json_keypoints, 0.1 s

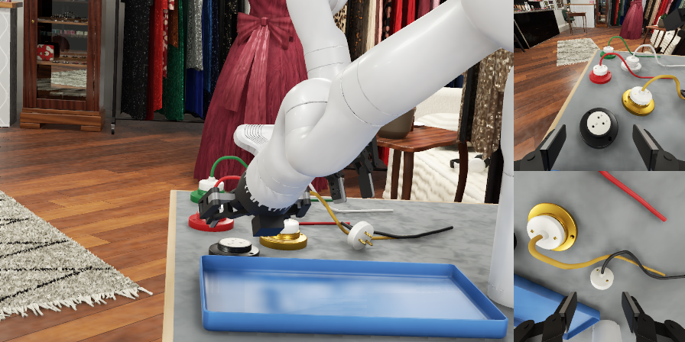R 223 -571 95, -17 31 -94, -87 -50 0, 61. L 411 -492 70, 3 -83 -56, -100 -4 0, 85. Camera 695 615 380, -25 -94 -21, -97 25 7
{"right": {"points": [243.5, -607.8, 207.7, 257.9, -550.9, 95.5, 187.3, -591.2, 95.4]}, "left": {"points": [407.8, -392.9, 137.2, 358.7, -494.2, 70.0, 464.1, -490.3, 69.9]}}

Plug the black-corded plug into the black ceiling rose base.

{"right": {"points": [242.5, -610.2, 194.3, 264.1, -548.5, 82.3, 178.4, -596.6, 82.4]}, "left": {"points": [409.1, -402.9, 133.2, 360.1, -504.1, 66.0, 465.4, -500.2, 65.9]}}
